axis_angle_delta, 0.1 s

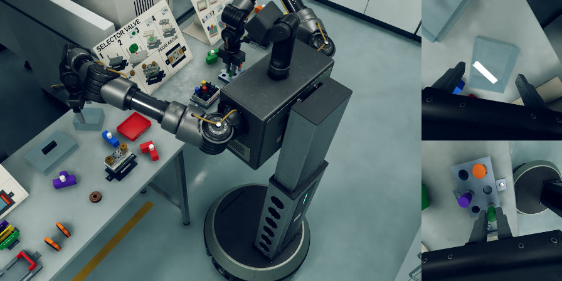R 408 -189 65, 0 0 -100, -99 -13 0, 16. L 657 401 80, 0 0 -100, 67 -74 0, 94. Base. Camera -418 762 1251, 42 -42 -80, -71 -71 0

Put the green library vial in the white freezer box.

right position: 0.0 0.0 3.3; rotation: 0.17 -0.85 0.49 0.1; gripper: 0.0
left position: 0.0 0.0 0.0
base: 0.0 0.0 0.0
